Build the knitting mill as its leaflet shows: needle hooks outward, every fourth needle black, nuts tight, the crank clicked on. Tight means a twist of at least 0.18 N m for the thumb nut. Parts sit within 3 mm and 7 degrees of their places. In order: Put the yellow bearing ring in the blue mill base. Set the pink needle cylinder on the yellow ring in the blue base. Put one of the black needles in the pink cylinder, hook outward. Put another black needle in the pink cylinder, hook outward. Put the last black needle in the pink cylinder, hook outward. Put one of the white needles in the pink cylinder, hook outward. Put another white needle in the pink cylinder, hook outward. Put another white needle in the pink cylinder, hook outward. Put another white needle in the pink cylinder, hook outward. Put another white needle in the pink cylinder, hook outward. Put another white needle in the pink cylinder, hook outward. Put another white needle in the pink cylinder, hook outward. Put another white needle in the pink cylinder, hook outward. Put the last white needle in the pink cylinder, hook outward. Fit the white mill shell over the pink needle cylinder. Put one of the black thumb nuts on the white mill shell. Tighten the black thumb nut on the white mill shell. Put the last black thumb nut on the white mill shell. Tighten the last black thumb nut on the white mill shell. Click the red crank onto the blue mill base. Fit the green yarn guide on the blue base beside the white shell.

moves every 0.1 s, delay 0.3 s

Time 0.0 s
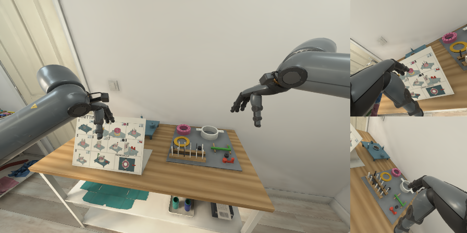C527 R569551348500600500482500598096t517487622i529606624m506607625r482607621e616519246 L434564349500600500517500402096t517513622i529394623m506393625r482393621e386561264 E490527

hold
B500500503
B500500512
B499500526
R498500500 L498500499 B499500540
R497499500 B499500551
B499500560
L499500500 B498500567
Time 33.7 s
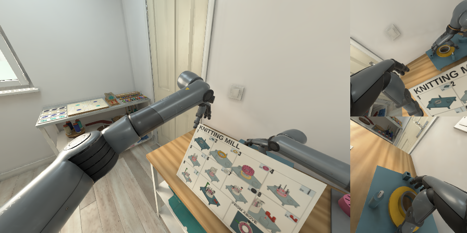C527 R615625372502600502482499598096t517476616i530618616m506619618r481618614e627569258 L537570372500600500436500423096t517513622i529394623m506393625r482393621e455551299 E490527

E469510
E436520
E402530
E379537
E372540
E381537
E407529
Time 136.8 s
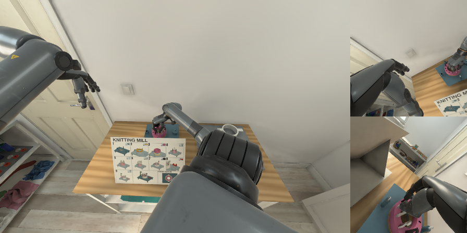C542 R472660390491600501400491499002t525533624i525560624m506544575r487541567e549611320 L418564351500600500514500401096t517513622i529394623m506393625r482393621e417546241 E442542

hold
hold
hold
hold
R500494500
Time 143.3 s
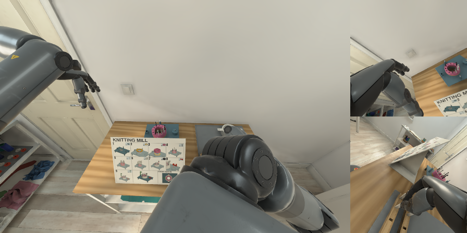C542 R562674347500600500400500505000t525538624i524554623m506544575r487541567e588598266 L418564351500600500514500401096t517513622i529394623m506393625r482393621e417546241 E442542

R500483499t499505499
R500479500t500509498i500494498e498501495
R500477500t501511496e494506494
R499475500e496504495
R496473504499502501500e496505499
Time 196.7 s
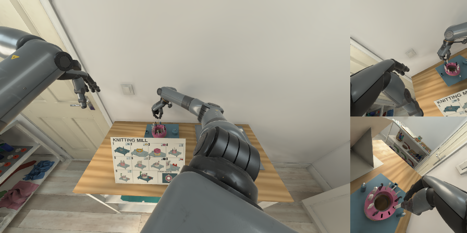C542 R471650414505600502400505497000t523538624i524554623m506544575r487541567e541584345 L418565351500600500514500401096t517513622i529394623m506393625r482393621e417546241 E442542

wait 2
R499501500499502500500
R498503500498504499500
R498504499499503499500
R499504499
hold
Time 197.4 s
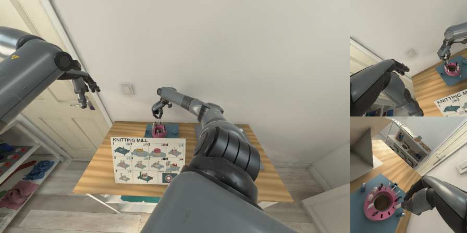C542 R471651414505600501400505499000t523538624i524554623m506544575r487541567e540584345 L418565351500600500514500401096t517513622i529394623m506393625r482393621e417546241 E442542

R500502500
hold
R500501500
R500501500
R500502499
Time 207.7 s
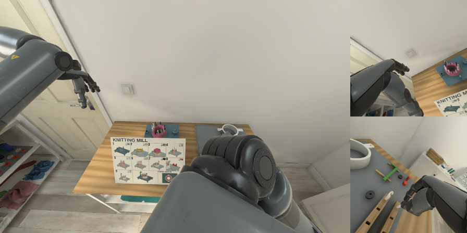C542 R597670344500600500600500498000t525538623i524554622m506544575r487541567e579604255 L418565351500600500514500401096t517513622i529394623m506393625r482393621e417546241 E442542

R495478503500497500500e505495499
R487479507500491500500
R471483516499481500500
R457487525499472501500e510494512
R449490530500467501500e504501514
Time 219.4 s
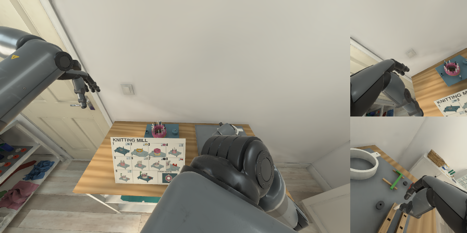C542 R598668356500600500600500498006t524531624i525563625m506544575r487541567e579608266 L418564351500600500514500401096t517513622i529394623m506393625r482393621e417546241 E442542

hold
R499506500
R498511500500499500500
R498514500
R499513500
R500508500
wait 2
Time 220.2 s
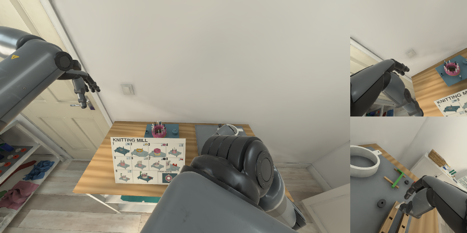C542 R597673356500600500600500499006t524531624i525563625m506544575r487541567e577609267 L418565351500600500514500401096t517513622i529394623m506393625r482393621e417546241 E442542

hold
Rt500506500i499495499
hold
Rt500506500i499495499
Rt500505499i499495498
Ri499495498
Ri499495498
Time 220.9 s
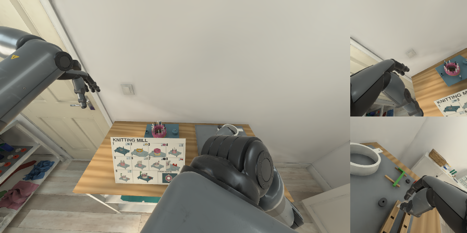C542 R597674356500600500600500499000t524535624i525559624m506544575r487541567e577610267 L418565351500600500514500401096t517513622i529394623m506393625r482393621e417546241 E442542

Rt501503499
Rt501504499
Rt502506499
Rt502508498i500497500
Rt501508498
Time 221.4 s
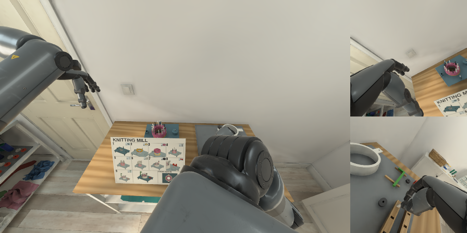C542 R597674356500600500600500499000t524538624i524555623m506544575r487541567e577610267 L418564351500600500514500401096t517513622i529394623m506393625r482393621e417546241 E442542

Rt500508497
R500499500
R500496500
R500492500
R500487500
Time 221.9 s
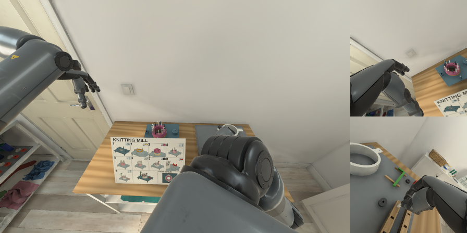C542 R597674356500600500600500499000t525541623i524557624m506544575r487541567e577610267 L418564351500600500514500401096t517513622i529394623m506393625r482393621e417546241 E442542

R500483500
R500480499
R499478500e506494498
R492480503500496500500
R482483508500490500500
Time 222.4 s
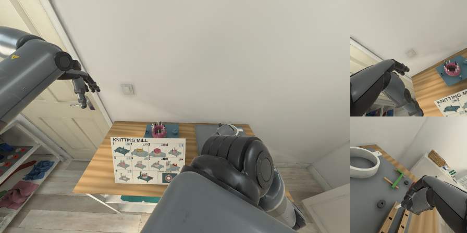C542 R597666356500600500600500499000t525541623i524557624m506544575r487541567e578608266 L418565351500600500514500401096t517513622i529394623m506393625r482393621e417546241 E442542

R467486515499482500500
R454487522499474501500e507495509
R446488525500470501500e509494513
R444488525500469501500e508495517
R444487525499469501500e506496521
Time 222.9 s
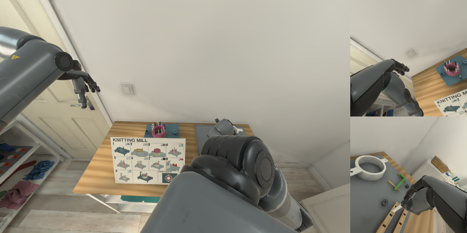C542 R587658361500600500598500519000t525541623i524557624m506544575r487541567e581606268 L418565351500600500514500401096t517513622i529394623m506393625r482393621e417546241 E442542

R444487526499469501500e505495525
R444488526500469501500e504495528
R444487526500469501500e502495531
R444487525499469501500e500495534
R444487526499469501500e497494536
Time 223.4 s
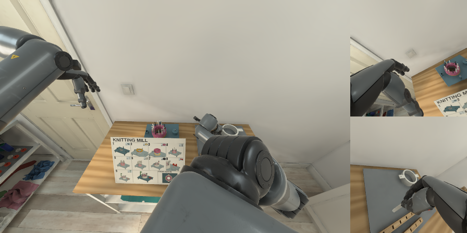C542 R557652374500600498572501570000t525541623i524557624m506544575r487541567e584603281 L418564351500600500514500401096t517513622i529394623m506393625r482393621e417546241 E442542

R444488526499469501500e494493538
R444487526499469501500e491492540
R444487526499469501500e488492541
R444487526499469501500e485490542
R444487526500469501500e481488542
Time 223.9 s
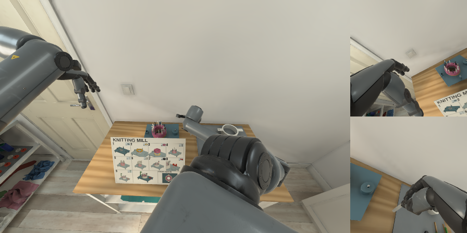C542 R526645388501600496521504598000t525541623i524557624m506544575r487541567e582600301 L418565351500600500514500401096t517513622i529394623m506393625r482393621e417546241 E442542

R443487526500469501500
R444488526499469501500
R447493525499471500500
R461510518500478501500
R477528511500487501500
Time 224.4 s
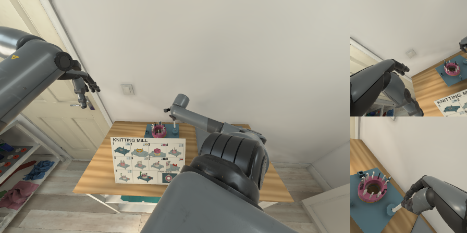C542 R496639401504600496464506593000t525541623i524557624m506544575r487541567e570593324 L418565351500600500514500401096t517513622i529394623m506393625r482393621e417546241 E442542

R491534504500495501500
R498528501
R501516499
hold
hold
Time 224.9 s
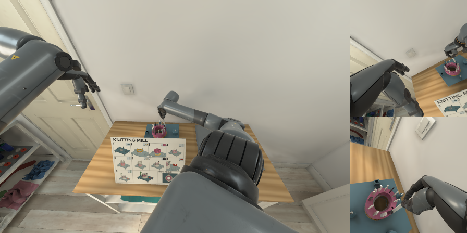C542 R481648408505600496439507579000t525541623i524557624m506544575r487541567e560595330 L418565351500600500514500401096t517513622i529394623m506393625r482393621e418546241 E442542

R500500500
hold
hold
hold
R500498500
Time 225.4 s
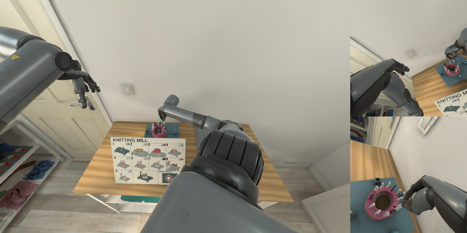C542 R481651408505600496439506579000t525541623i524557624m506544575r487541567e560596330 L418565351500600500514500401096t517513622i529394623m506393625r482393621e417546241 E442542

R499497501
R499497501
hold
hold
hold
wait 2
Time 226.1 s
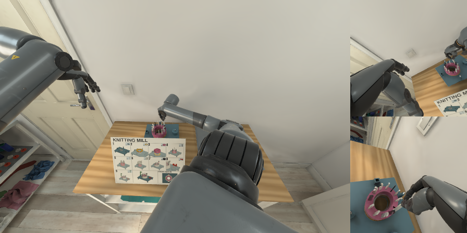C542 R481650409505600496439506579000t525541623i524557624m506544575r487541567e560595330 L418565351500600500514500401096t517513622i529394623m506393625r482393621e417546241 E442542

hold
R500500500502499501500
R500501499505499504500
R501502498507499505500
R502502498507499506500
R501501498507499506500
R501502498508499506500
R501503499506499504500
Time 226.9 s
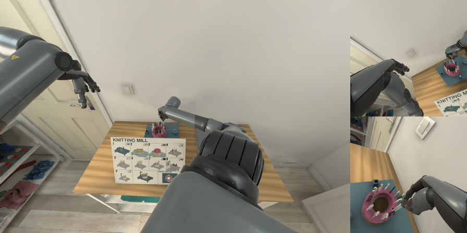C542 R481651408498600505438495578000t525541623i524557624m506544575r487541567e563598326 L418565351500600500514500401096t517513622i529394623m506393625r482393621e417546241 E442542

R500503500
R499502500
R500503500
R500502500
R500501500
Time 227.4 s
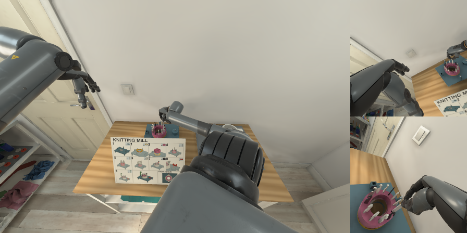C542 R481652408492599513437485577000t525541623i524557624m506544575r487541567e565601322 L418565351500600500514500401096t517513622i529394623m506393625r482393621e417546241 E442542

R500501499
R500502499
R500503500
R500504500
R500505500
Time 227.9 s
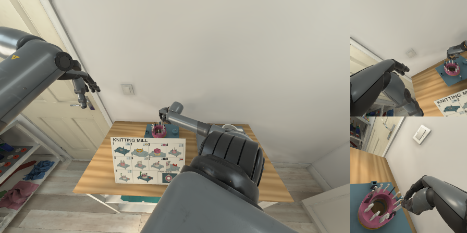C542 R481653408492599512438485577000t525541623i524557624m506544575r487541567e565601322 L418565351500600500514500401096t517513622i529394623m506393625r482393621e417546241 E442542

R500506500
R500506499
R500505499
R500505500
R500506500
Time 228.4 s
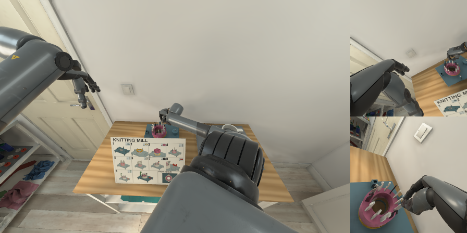C542 R481656408492599512438485577000t525541623i524557624m506544575r487541567e564602321 L418565351500600500514500401096t517513622i529394623m506393625r482393621e417546241 E442542

R500506500
R500505500
R500505500
R500506499
R500506499
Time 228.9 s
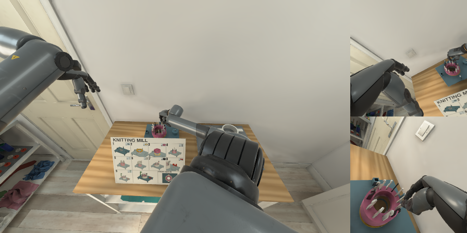C542 R481659408492599512437485577000t525541623i524557624m506544575r487541567e563603321 L418565351500600500514500401096t517513622i529394623m506393625r482393621e417546241 E442542

hold
hold
hold
Re503495504
Re508485511
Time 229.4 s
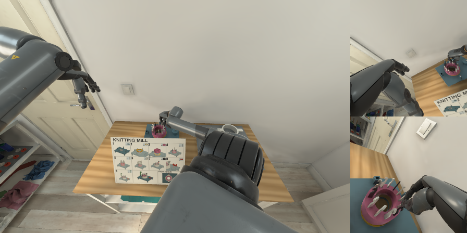C542 R481661408492599512438485577000t525541623i524557624m506544575r487541567e562604320 L418565351500600500514500401096t517513622i529394623m506393625r482393621e417546241 E442542

Re510477516
R500500501e509474516
Re506473517
Re505473516
Re503479512
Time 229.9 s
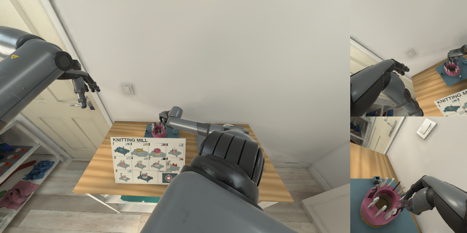C542 R481661408492599512438485577000t525541623i524557624m506544575r487541567e565595326 L418564351500600500514500401096t517513622i529394623m506393625r482393621e417546241 E442542

hold
hold
hold
R501499498500503500500
R502499497501506500500
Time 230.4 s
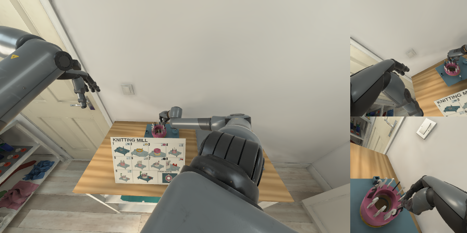C542 R481661408492599512438485577000t525541623i524557624m506544575r487541567e567587331 L418564351500600500514500401096t517513622i529394623m506393625r482393621e417546241 E442542

R502500497501507500500
R501500497500507500500
R501500497500507500500
R501500497500506500500
hold
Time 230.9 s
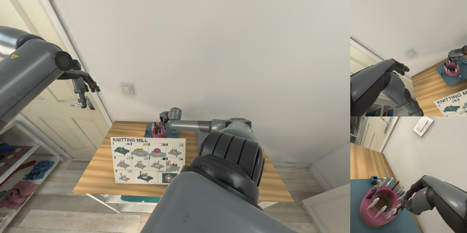C542 R482661407493599513445485582000t525541623i524557624m506544575r487541567e567591328 L418564351500600500514500401096t517513622i529394623m506393625r482393621e417546241 E442542

R500499499500501500500t500498501
Rt500496501
R500500499t500495501
hold
Rt501500500i500496499
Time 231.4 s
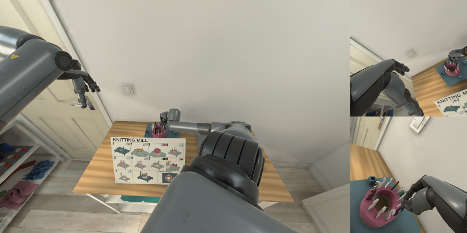C542 R482661407494599514450485585000t524539624i524556624m506544575r487541567e567593327 L418564351500600500514500401096t517513622i529394623m506393625r482393621e417546241 E442542

Rt502503499i500496498
Rt502505498i500496498
Rt502508498i500496498
Rt501509497i500495498
Rt500508498
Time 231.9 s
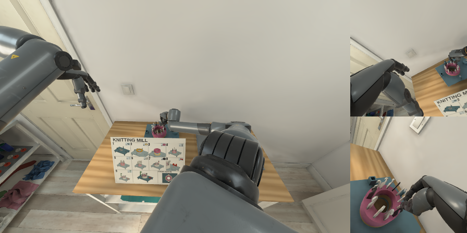C542 R482661407494599514450485585000t525537624i524554623m506544575r487541567e567593327 L418564351500600500514500401096t517513622i529394623m506393625r482393621e417546241 E442542

Rt499508498
Rt498507499
hold
Rt499507498
hold
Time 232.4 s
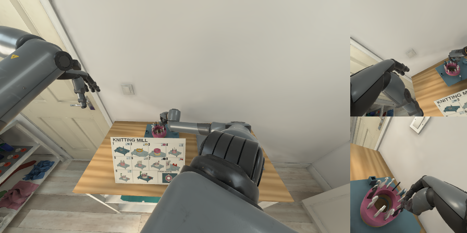C542 R482661407494599514450485585000t524539624i524555623m506544575r487541567e567594327 L418564351500600500514500401096t517513622i529394623m506393625r482393621e417546241 E442542

Rt501496500i500503500
Rt503494500
Rt504494500i500503500
Rt504494501i500503500
Rt502496501i500502500
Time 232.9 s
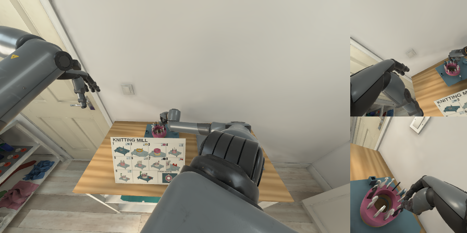C542 R482661407494599514450485585000t524537624i524557623m506544575r487541567e567594327 L418564351500600500514500401096t517513622i529394623m506393625r482393621e417546241 E442542

Rt500501501i500501500
Rt498505500i500501500
Rt496505500i500502500
hold
Rt499500500
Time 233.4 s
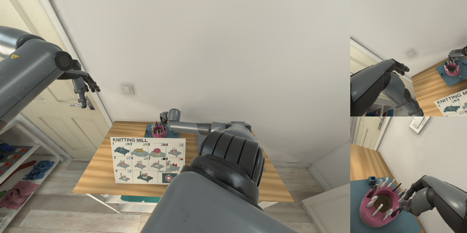C542 R482661407494599514450485585000t526536625i525559623m506544575r487541567e567593327 L418564351500600500514500401096t517513622i529394623m506393625r482393621e417546241 E442542

Rt501498500i500500501
Ri500498500
Ri500497500
hold
Rt500499500i500499501
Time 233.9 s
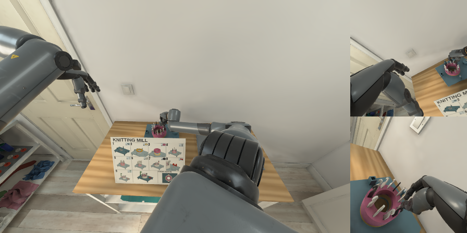C542 R482661407494599514450485585000t524537625i525560624m506544575r487541567e567594327 L418564351500600500514500401096t517513622i529394623m506393625r482393621e417546241 E442542

hold
Rt500499500i500501501
R500500500500499500500
R499500501500497500500
R499499502500496500500
